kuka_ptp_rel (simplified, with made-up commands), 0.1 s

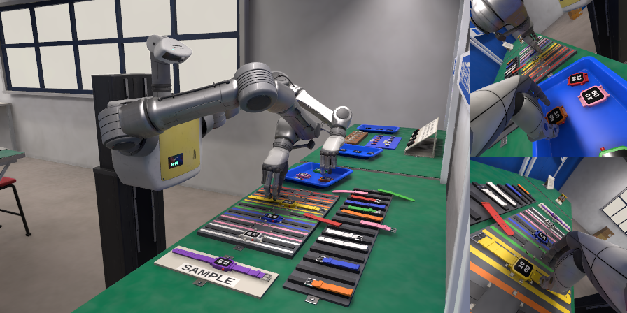R joints 115 5 -104 79 -61 102 -6, 423 93 36, -5 -9 -99, 0 -100 9, 27, tips 15 29 134, 26 72 135, 7 72 135, -11 46 62. L joints 84 94 -111 91 -31 65 73, 499 434 26, 0 0 -100, 5 100 0, 28, tips 14 -20 134, 16 -81 136, 7 -47 80, -11 -44 71. Torso joints 570. Base. Camera 850 -956 444, -47 85 -24, 88 48 -1

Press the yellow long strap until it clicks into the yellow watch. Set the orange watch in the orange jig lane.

R: PTP_REL {A1 0.22, A2 -0.60, A3 -0.85, A4 -0.54, A5 -0.28, A6 0.59, A7 -0.08}
R: GRIP(27.7)
R: SET_ring({ring_x 0.0, ring_y 0.2, ring_z 1.4})
L: PTP_REL {A1 -0.06, A2 -0.10, A3 -0.02, A4 -0.02, A5 0.01, A6 -0.10, A7 -0.01}
L: GRIP(28.2)
